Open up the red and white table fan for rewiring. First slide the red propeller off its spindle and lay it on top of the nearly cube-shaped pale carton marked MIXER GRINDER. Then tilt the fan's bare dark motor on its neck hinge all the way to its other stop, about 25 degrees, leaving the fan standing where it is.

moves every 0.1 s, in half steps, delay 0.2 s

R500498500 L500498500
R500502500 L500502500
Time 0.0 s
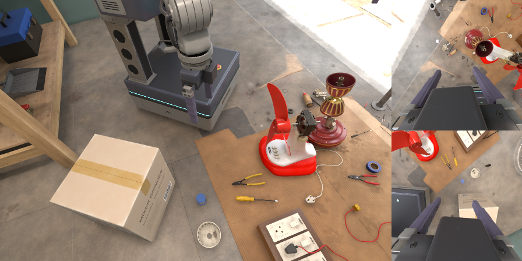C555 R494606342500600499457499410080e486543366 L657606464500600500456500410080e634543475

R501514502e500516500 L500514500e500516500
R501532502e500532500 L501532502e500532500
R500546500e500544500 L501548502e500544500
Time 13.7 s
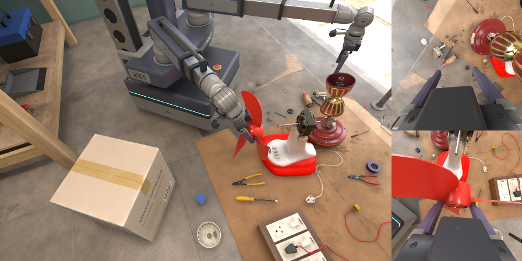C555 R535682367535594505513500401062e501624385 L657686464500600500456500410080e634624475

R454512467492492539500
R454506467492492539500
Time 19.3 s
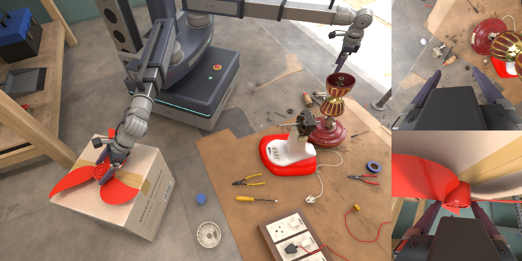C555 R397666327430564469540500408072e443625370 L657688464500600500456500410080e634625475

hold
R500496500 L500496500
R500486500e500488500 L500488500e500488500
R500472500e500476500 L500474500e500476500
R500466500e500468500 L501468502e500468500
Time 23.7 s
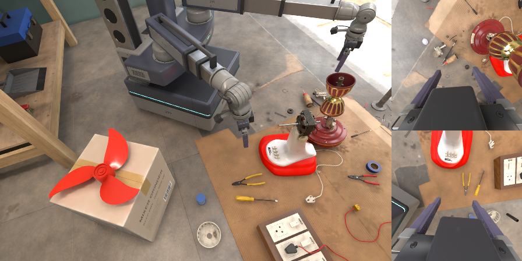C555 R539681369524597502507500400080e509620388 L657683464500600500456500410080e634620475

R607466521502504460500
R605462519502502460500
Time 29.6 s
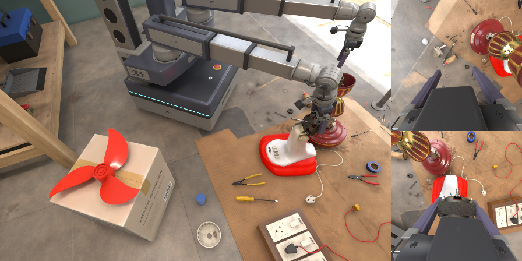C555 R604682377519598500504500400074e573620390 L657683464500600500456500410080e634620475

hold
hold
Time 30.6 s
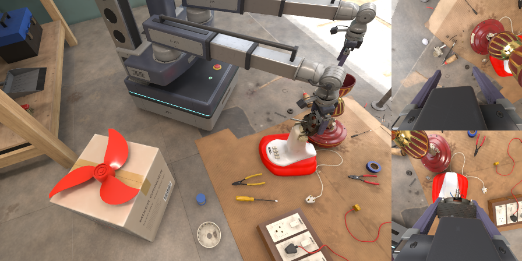C555 R604682377515599500504499400074e573620390 L657683464500600500456500410080e634620475

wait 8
R500498500500500500510
hold
hold
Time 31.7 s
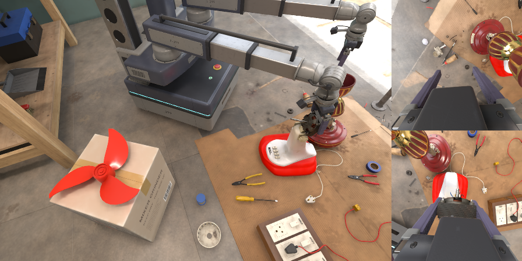C555 R604682377515599500504499400074e573620390 L657683464500600500456500410080e634620475

hold
hold
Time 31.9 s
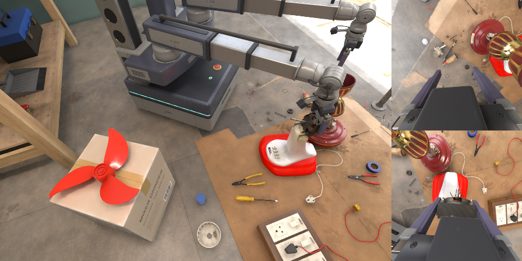C555 R604682377515599500504499400080e573620390 L657683464500600500456500410080e634620475

hold
R500494500 L500494500
R500486500e500488500 L500486500e500488500
R498472501e500474500 L500472500e500474500
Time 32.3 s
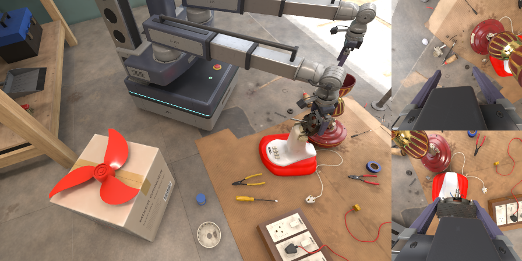C555 R604682377515599500504499400080e573620390 L657683464500600500456500410080e634620475

R498456501e498462501 L498456501e500462500
R500442500e496454501 L498442501e500454500
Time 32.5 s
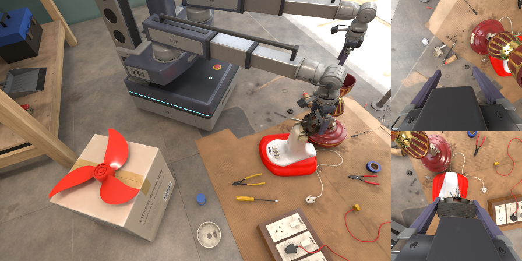C555 R604679377515599500504499400080e573618390 L657680464500600500456500410080e634618475

R500434500e496452499 L500434500e500452500
R500436500e496452501 L500436500e500452500
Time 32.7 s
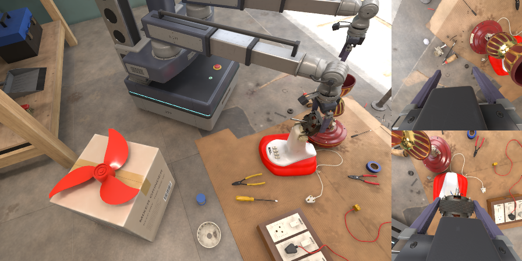C555 R604674377516599500504499400080e573613390 L657674464500600500456500410080e634613475

R498438501e498452501 L500436500e500452500
R500440500e500454500 L500438500e500454500
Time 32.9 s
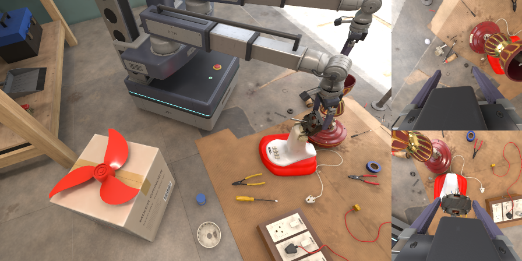C555 R604670377516599500504499400080e573608390 L657671464500600500456500410080e634608475

R500438500e500454500 L500438500e500454500
R501438502e498452501 L498436501e500452500
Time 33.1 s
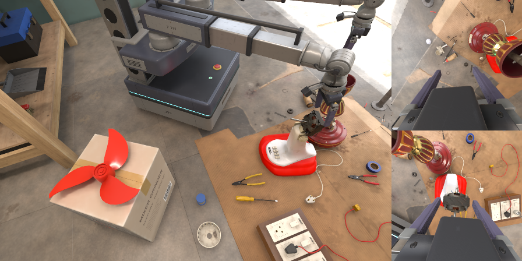C555 R604665377516599500504499400080e573603390 L657666464500600500456500410080e634603475

R499444502e501454502 L498444501e500454500
R498456501e504458501 L500456500e500458500
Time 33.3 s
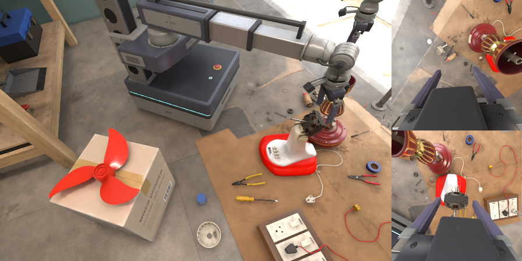C555 R604660377516599500504499400080e573598390 L657661464500600500456500410080e634598475

R500476500 L500476500
hold
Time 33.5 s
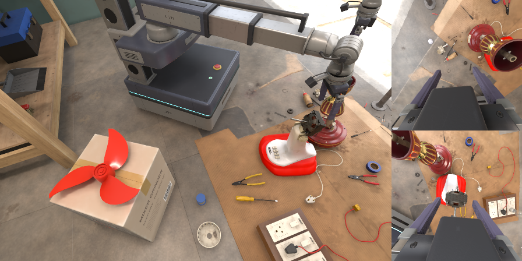C555 R604655377515599500504499400080e573593390 L657655464500600500456500410080e634593475

hold
hold
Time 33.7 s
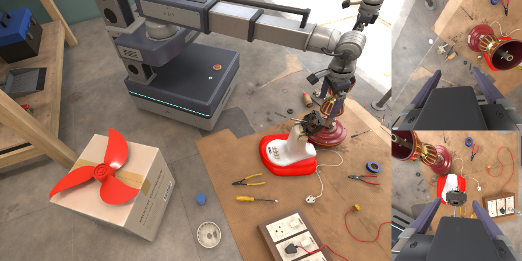C555 R604655377515599500504499400080e573593390 L657655464500600500456500410080e634593475

hold
hold
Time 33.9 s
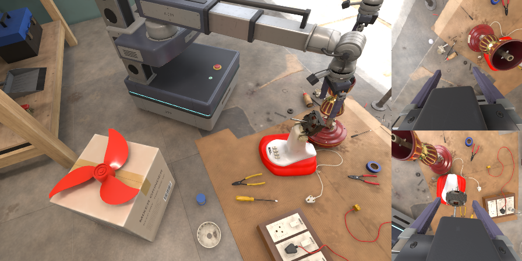C555 R604655377515599500504499400080e573593390 L657656464500600500456500410080e634593475

hold
hold
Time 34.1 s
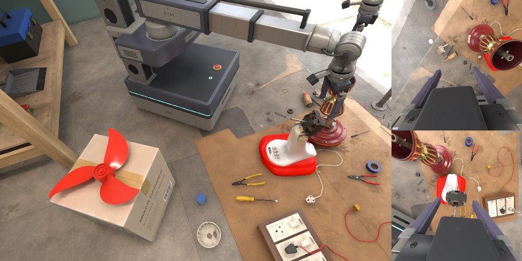C555 R604655377515599500505499400080e573593390 L657656464500600500456500410080e634593475

hold
hold
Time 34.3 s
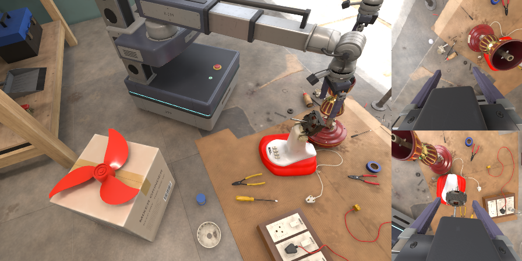C555 R604655377515599500504499400080e573593390 L657656464500600500456500410080e634593475

hold
hold
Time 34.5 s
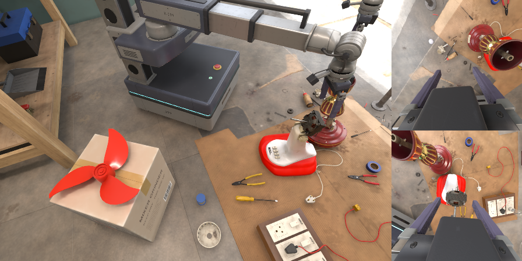C555 R604655377515599500504499400080e573593390 L657656464500600500456500410080e634593475

done
